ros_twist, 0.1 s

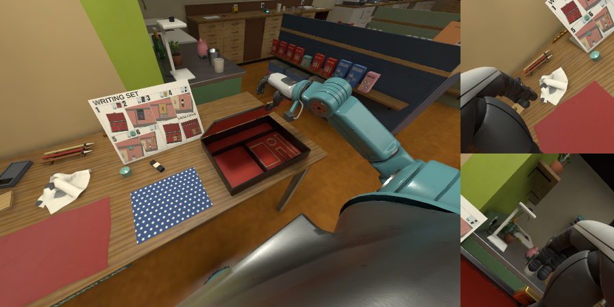R 492 -405 1114, 61 0 -79, 79 -1 61, 48, tips 14 10 125, 21 73 126, 4 72 125. L 347 362 1171, 0 0 -100, -100 0 0, 96, tips 15 12 123, 21 -106 124, 5 -107 126. Base. Head -32 49. Camera 124 -41 1392, 56 -35 -75, -52 -85 0

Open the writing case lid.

right_twist: {linear: {x: 0.097, y: -0.001, z: 0.066}, angular: {x: -0.01, y: 0.18, z: 0.00}}
right_gripper: {position: 0.040}
right_thumb: {thumb_x: 0.008, thumb_y: 0.025, thumb_z: 0.000}
right_index: {index_x: 0.000, index_y: 0.000, index_z: 0.000}
right_middle: {middle_x: 0.000, middle_y: 0.000, middle_z: 0.000}
left_twist: {linear: {x: 0.000, y: 0.000, z: 0.000}, angular: {x: 0.00, y: 0.00, z: 0.00}}
left_gripper: {position: 0.096}
left_thumb: {thumb_x: 0.000, thumb_y: 0.000, thumb_z: 0.000}
left_index: {index_x: 0.000, index_y: 0.000, index_z: 0.000}
left_middle: {middle_x: 0.000, middle_y: 0.000, middle_z: 0.000}
cmd_vel: {linear: {x: 0.000, y: 0.000}, angular: {z: 0.00}}
head: {pan: 0.00, tilt: 0.00}
